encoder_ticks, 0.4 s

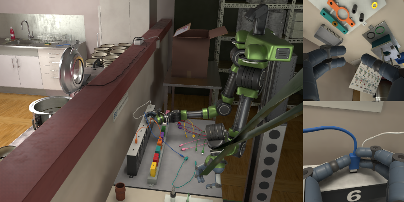R joints -2 4 77 93 -27 -14, 713 -177 183, 98 -18 -1, -17 -97 17, 8, tips 0 -12 126, 12 12 130, -12 15 131. L joints 62 10 123 -25 -99 -113, 293 657 293, 36 20 -91, -65 75 -9, 25, tips 0 22 129, 12 -20 131, -12 -20 131. Torso joints 717. Base. Camera 360 1651 1097, 15 -91 -39, -99 -17 1
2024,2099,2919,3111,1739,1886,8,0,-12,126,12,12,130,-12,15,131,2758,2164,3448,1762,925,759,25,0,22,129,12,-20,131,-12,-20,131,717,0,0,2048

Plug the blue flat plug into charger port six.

2024,2108,2886,3156,1738,1836,0,0,2,118,12,1,124,-12,0,123,2757,2165,3447,1761,925,759,25,0,21,130,12,-21,131,-12,-21,131,717,0,0,2048
